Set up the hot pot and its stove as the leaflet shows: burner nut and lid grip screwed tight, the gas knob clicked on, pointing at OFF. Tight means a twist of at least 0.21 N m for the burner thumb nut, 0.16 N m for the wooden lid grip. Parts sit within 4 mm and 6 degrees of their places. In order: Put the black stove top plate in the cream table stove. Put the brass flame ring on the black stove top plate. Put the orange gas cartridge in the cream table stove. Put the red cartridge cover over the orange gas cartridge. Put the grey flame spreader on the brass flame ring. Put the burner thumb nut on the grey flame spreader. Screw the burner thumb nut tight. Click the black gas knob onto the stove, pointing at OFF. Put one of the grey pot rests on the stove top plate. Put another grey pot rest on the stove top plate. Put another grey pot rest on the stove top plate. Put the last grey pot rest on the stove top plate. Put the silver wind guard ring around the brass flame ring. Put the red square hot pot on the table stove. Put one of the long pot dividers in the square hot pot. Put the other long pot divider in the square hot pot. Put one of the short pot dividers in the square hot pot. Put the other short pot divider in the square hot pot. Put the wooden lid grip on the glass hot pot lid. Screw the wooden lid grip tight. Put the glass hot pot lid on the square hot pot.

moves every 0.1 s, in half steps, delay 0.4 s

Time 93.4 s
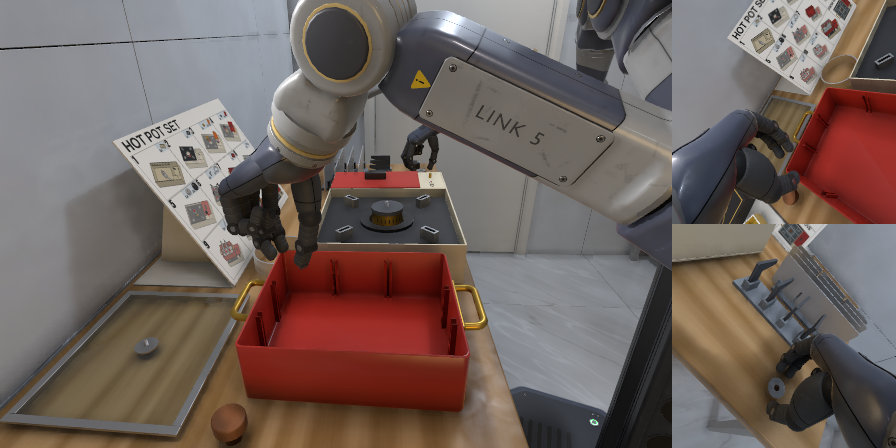C526 R557595536500600500401500486038t515520624i524573625m506573625r490540566l478539560e645544499 L482551342500600500574500433024t515473624i524434625m507434625r490460566l479461560e564533295

Rt500506500i500495500m500495500
Rt500506500i500495500m500495500
Rt500505500i500495500m500495500
Rt500504500i500495500m500495500
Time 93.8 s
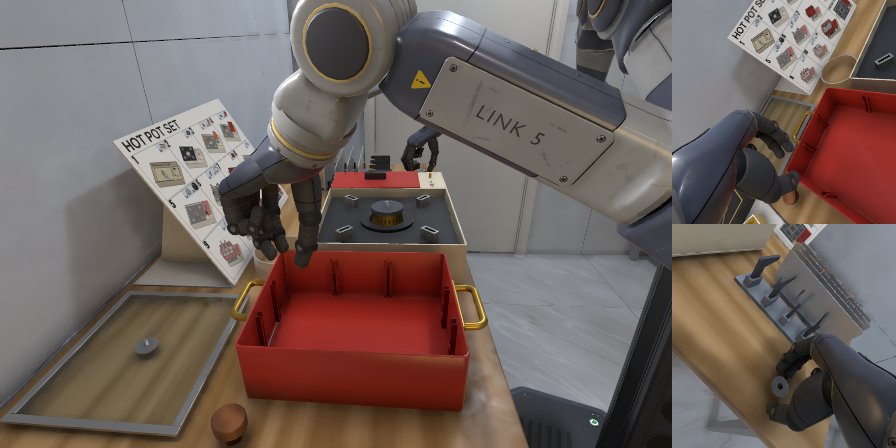C526 R557595536500600500401500486035t515522624i524572625m506572625r490540566l478539560e645544499 L482551342500600500574500433024t515473624i524434625m507434625r490460566l479461560e564533295

Rt500504500i500495500m500495500
Rt500499500i500494500m500495500
Rt500503499i500498499m500499499
Rt501509497i499497498m500497498r500500499l500500499
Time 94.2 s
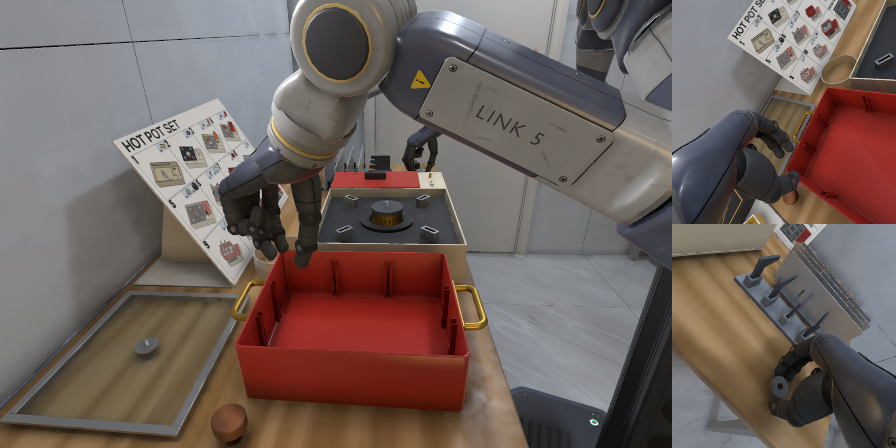C526 R557595536500600500401500486024t515527625i524566626m506566625r490540566l478539560e645544499 L482551342500600500574500433024t515473624i524434625m507434625r490460566l479461560e564533295

Rt502516496i499496498m500496498r500500497l501500497
Rt502516496i499494498m500494498
Rt501514497r500500497
Ri499492498m500493497r500500497l501500498
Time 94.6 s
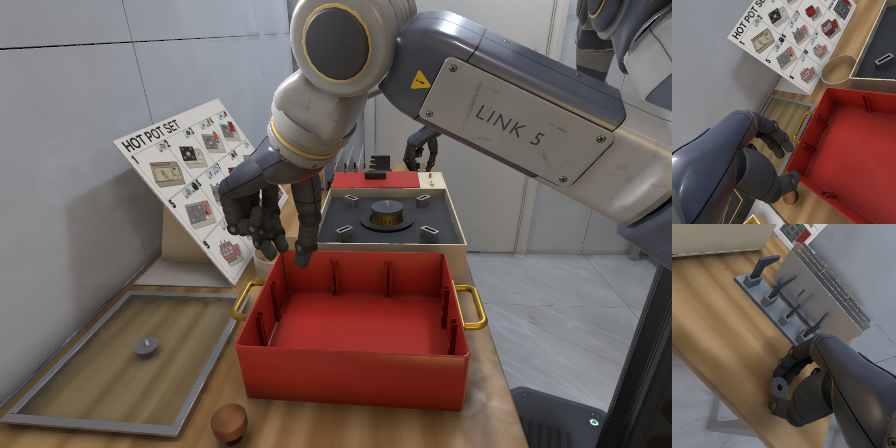C526 R557595536500600500401500486021t515528624i524564625m506564625r490540565l478539559e645544499 L482551342500600500574500433024t515473624i524434625m507434625r490460566l479461560e564533295

Rl501500498
Rr500500497l500500498
R501496498t501513496i499493498r500500497l500500498
R501476498e506490509
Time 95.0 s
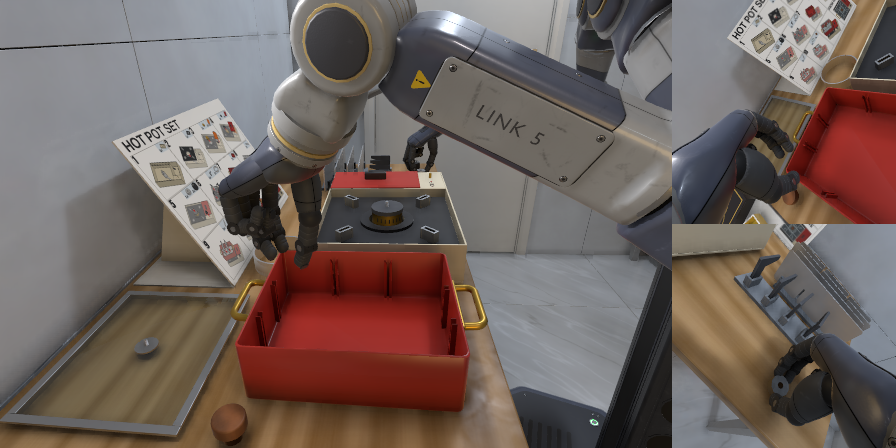C526 R557595536500600500401500486020t515530624i524565625m506564625r490540562l479539556e645544499 L482551342500600500574500433024t515473624i524434625m507434625r490460566l479461560e564533295

R501452498m500494498r500501497l500501498e511482516
R499426494e510476520
R496410485e509472522
R486422455500496500500r499501499l500501499e506480515
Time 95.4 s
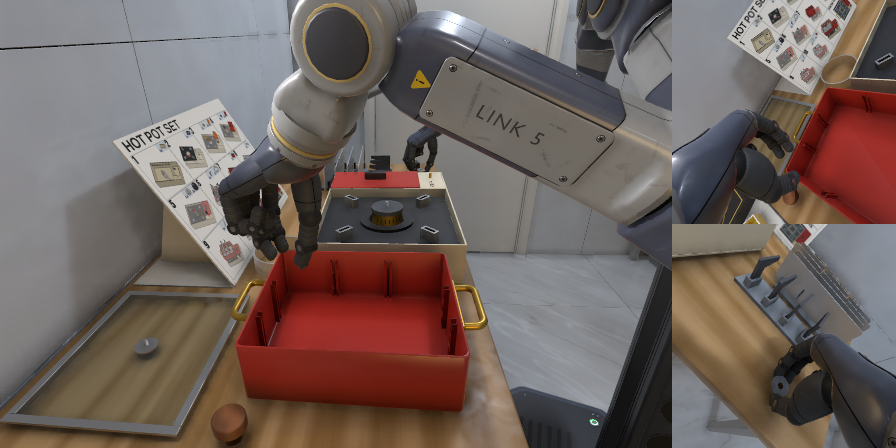C526 R557593536500600500401500486020t515529624i524564625m506564625r490540559l479539554e646543500 L482551342500600500574500433024t515473624i524434625m507434625r490460566l479461560e564534295

R475446426500494500500e501494506
R470468407500494500500e494506498
R466482399500494500500r500502499l500501499e488512496
R466488399500494500500e482512497
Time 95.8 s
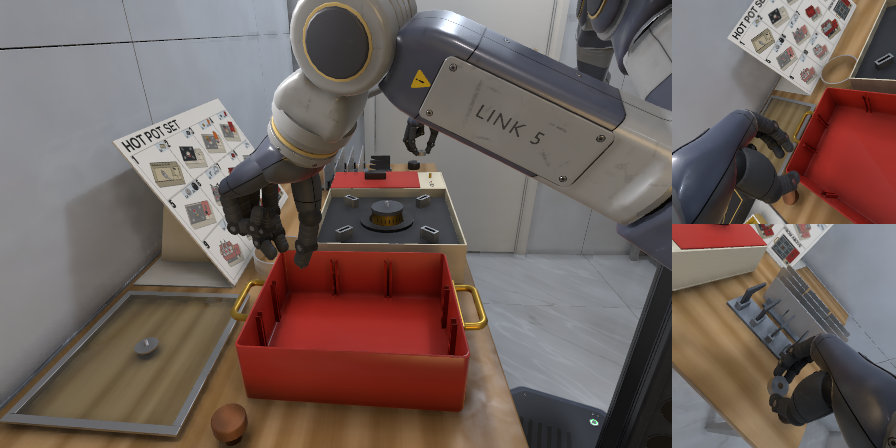C526 R555576531500600500401500485020t515529624i524564625m506564625r490541557l479540552e648538503 L482551342500600500574500433024t515473624i524434625m507434625r490460566l479461560e564534295

R466490399500492500500e476512499
R467490398499492502500e469512502
R467488398499494502500e462510504
R466488399500494500500
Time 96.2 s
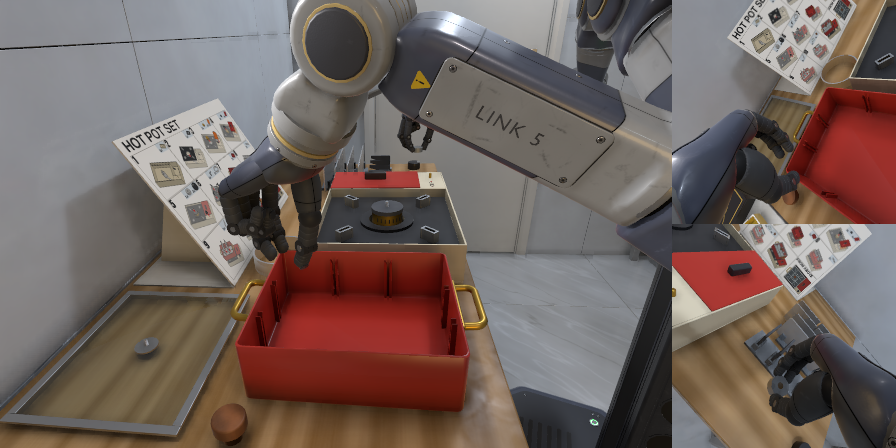C526 R547571507500600501402500480020t515529624i524564625m506564625r490543556l478542551e646540503 L482551342500600500574500433024t515473624i524434625m507434625r490460566l479461560e564534295

R467490398500492500500
R469490399499492502500
R467488400499494502500
R466488399500494500500e421500505
